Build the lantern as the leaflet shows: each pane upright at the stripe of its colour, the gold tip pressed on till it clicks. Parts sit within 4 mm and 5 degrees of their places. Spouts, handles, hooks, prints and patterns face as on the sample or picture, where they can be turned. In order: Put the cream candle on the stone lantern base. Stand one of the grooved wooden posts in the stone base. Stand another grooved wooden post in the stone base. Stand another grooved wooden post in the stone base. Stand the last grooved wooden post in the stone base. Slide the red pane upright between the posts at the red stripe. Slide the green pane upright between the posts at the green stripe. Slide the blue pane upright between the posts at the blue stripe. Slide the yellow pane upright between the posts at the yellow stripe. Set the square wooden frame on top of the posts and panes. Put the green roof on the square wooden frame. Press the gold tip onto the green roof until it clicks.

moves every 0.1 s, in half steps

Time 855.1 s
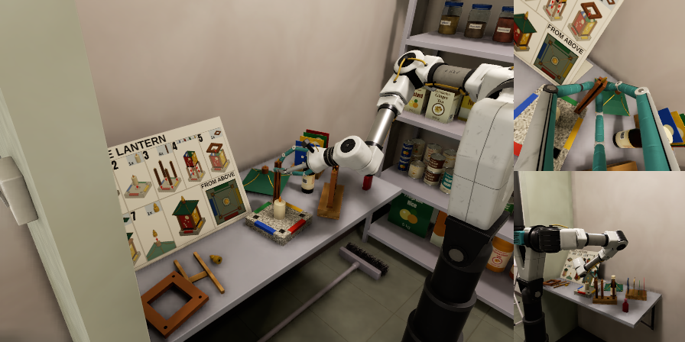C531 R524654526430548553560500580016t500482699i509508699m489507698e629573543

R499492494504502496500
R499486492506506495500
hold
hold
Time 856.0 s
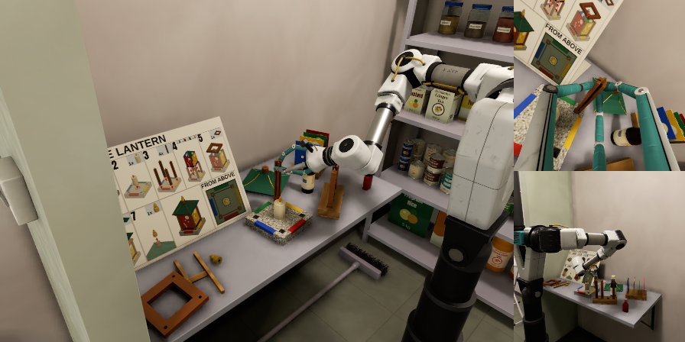C531 R524652526432548556562497578016t500482699i509507699m489507698e627572542

R500504498
R500504498
R500506496
R500506496
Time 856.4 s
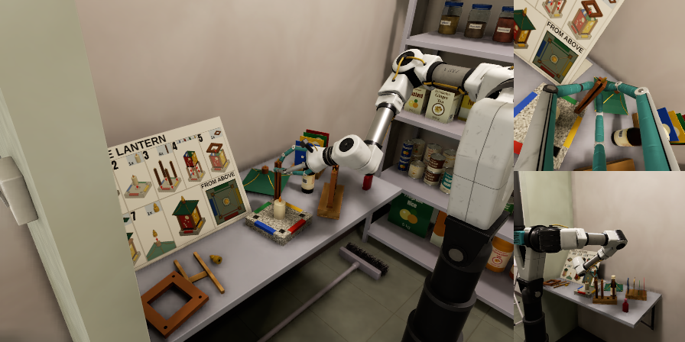C531 R524654526432549554561497579016t500482699i509507699m489507698e627572543

R500506496
R500508496
R500498498
Ri496490497m499494499
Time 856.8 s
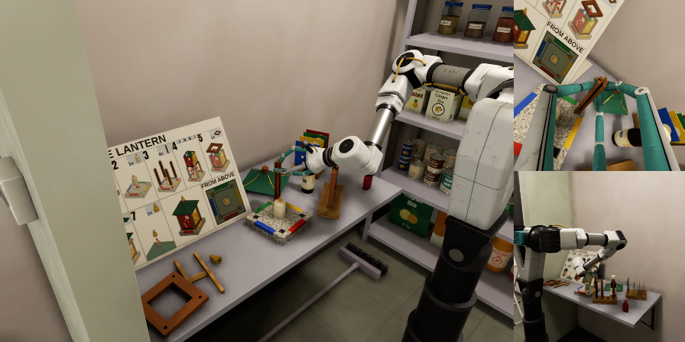C531 R524654526432549554561497579016t500482699i509508699m489507698e627573543

hold
R500498496
hold
hold
R500492496500500502500
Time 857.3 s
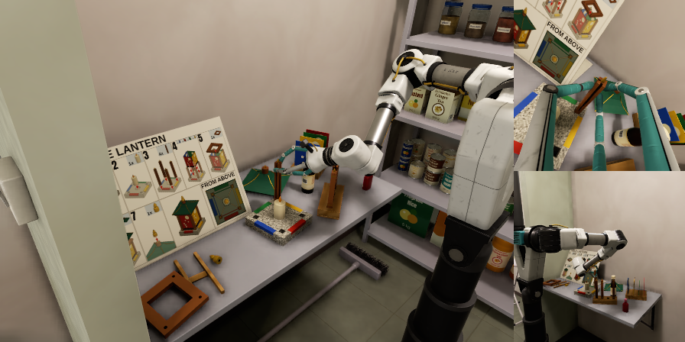C531 R524654526432549554561497579016t500482699i509507698m489507698e627572543

R500488498500498504500
R500488498
hold
hold
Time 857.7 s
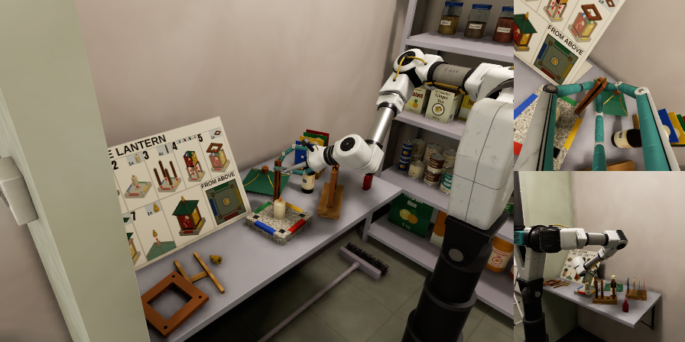C531 R524652526431548554560498580016t500482699i509507698m488507698e628572543

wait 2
R500502498
R500504498
R500506498500498500500
R500506498
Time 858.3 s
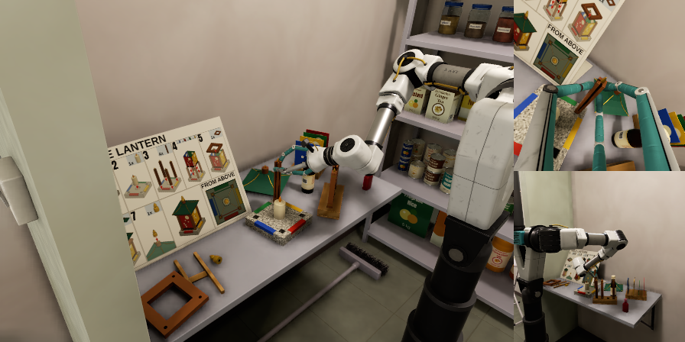C531 R524653526431548553560498580016t500482699i509507698m488507698e628573543

R502506498
R502506496
R500506496
R500506496
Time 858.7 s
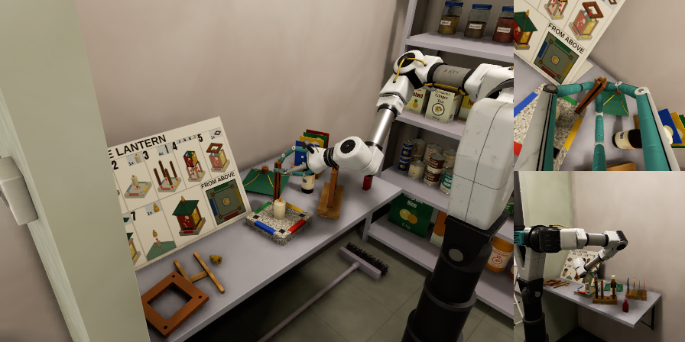C531 R524654526430548553560499580016t500482699i509507698m488507698e629573543

R500510496
R500510498
R500514498
R500496498
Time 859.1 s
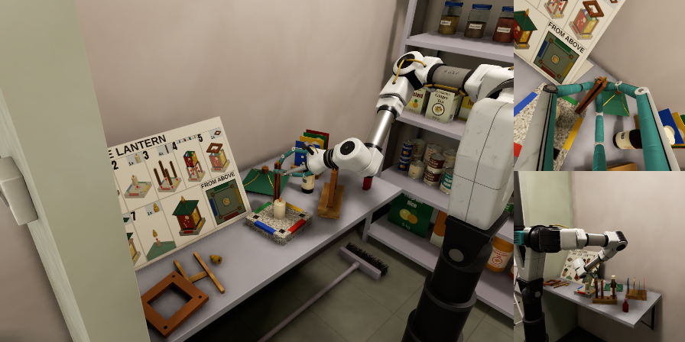C531 R524655526430548553560499580016t500482699i509507698m489507698e628574543

hold
hold
hold
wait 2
R502500496t501522492i487484493m512487494
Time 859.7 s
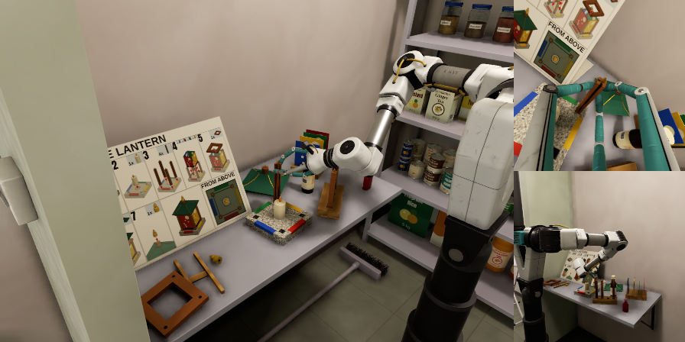C531 R524655526430548553560499580016t500482699i508507698m488507698e629574543

R502506496500502500500t500534485i473475483m528478484
R502512496t500542480i464470475m536473477
R500516496i469470478m530473480
R500522496t500539482i469469477m526472481
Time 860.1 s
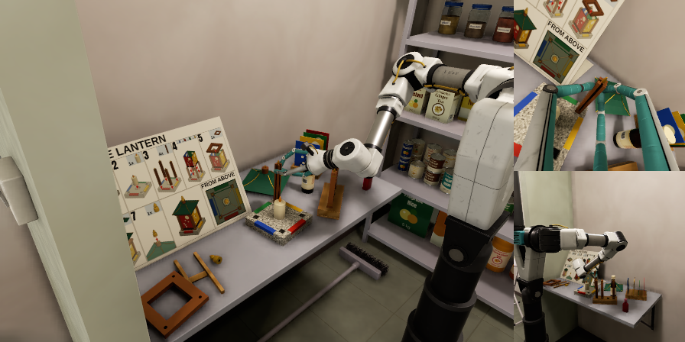C531 R524656526430548553560499580009t500484698i504507697m495507696e628575543

R500526498m525471482
R502526498e506524499
R502524496498502500500i470469478m524471483e512532501
R502524496e514536501
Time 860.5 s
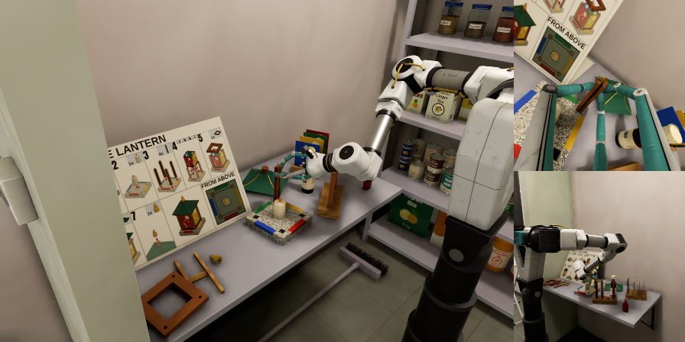C531 R524659526430548554561499579009t500483698i504507697m496507696e628578543

R502524498i471468478m522471483e516536501
R500524498e512526501
R502526498t501539482m521471484e508522499
R502526498498500496500t501540482i471468478m519471484
